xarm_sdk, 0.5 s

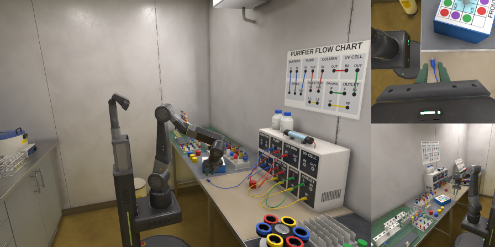R 354 -130 63, -3 50 -86, 100 6 0, 26. Base. Camera -112 -1289 683, 26 94 -23, 96 -28 -4
arm.set_servo_cartesian([354.2, -130.2, 63.3, 180.0, -30.1, 93.3])
arm.set_gripper_position(199)
base.move(0.0, 0.0, 0.0)

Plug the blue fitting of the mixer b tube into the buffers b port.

arm.set_servo_cartesian([353.7, -119.9, 18.5, 180.2, -29.8, 100.6])
